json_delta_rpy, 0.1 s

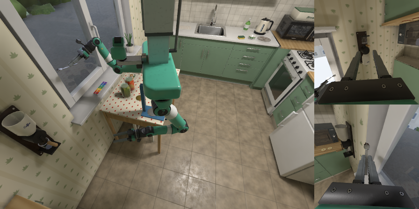R 597 -181 630, 74 55 -38, 59 -81 0, 8. L 318 228 285, 99 8 -10, -8 100 0, 38. Base. Camera 64 727 1174, -5 -66 -75, -100 8 0

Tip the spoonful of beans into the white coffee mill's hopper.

{"right": {"grip": 0.00}, "base": {"forward": 13.1, "left": 26.9, "turn_left": 1.3}}
